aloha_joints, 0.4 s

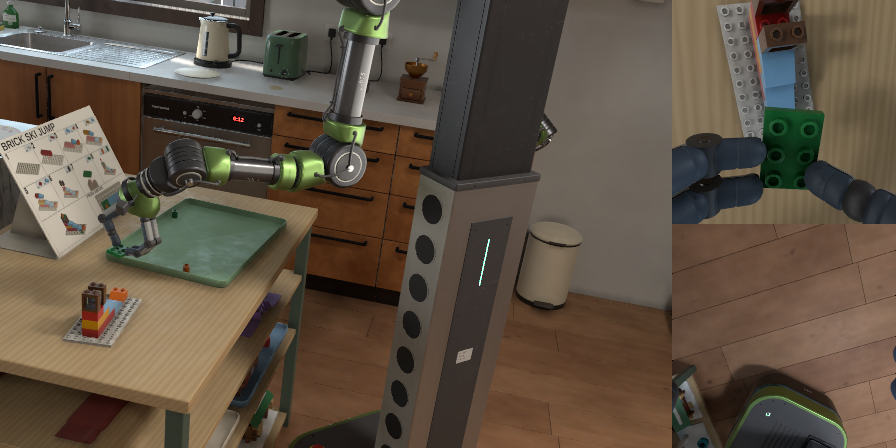R joints 67 4 89 40 -96 81, 307 -571 98, 4 -6 -100, -83 -56 0, 126, tips 0 -75 146, 12 74 147, -12 74 147. L joints 87 -3 101 37 -59 121, 171 679 148, 7 25 -97, 77 60 21, 21, tips 0 20 130, 12 -18 131, -12 -18 131. Torso joints 771. Base. Camera -1173 1130 814, 75 -54 -38, -54 -83 12
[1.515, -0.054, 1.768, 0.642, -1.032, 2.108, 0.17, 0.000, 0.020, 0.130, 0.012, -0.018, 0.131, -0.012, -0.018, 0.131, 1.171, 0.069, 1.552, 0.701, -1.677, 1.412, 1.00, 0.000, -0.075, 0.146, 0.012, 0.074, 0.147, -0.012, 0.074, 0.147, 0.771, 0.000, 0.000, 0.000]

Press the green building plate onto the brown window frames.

[1.592, 0.223, 1.434, 0.484, -1.096, 2.363, 0.05, 0.000, 0.016, 0.128, 0.012, -0.016, 0.130, -0.012, -0.016, 0.130, 1.171, 0.071, 1.550, 0.701, -1.677, 1.411, 1.00, 0.000, -0.075, 0.146, 0.012, 0.074, 0.147, -0.012, 0.074, 0.147, 0.771, 0.000, 0.000, 0.000]
